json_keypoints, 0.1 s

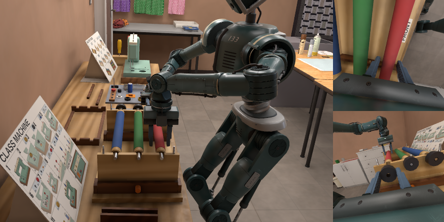R 392 -59 142, 17 99 1, 99 -17 0, 41. L 448 277 145, -1 0 -100, -99 16 1, 46. Base. Camera 700 1243 651, -25 -90 -37, -97 25 5
{"right": {"points": [371.5, -177.0, 141.0, 361.4, -53.5, 142.1, 421.8, -63.8, 142.0]}, "left": {"points": [449.0, 277.6, 265.2, 415.6, 282.5, 145.4, 480.8, 271.8, 145.1]}, "base": [0.0, 0.0, 0.000]}

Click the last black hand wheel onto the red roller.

{"right": {"points": [373.1, -164.7, 141.1, 368.0, -42.1, 142.0, 418.5, -50.7, 141.9]}, "left": {"points": [448.6, 277.5, 249.4, 415.3, 282.5, 129.5, 480.5, 271.7, 129.2]}}
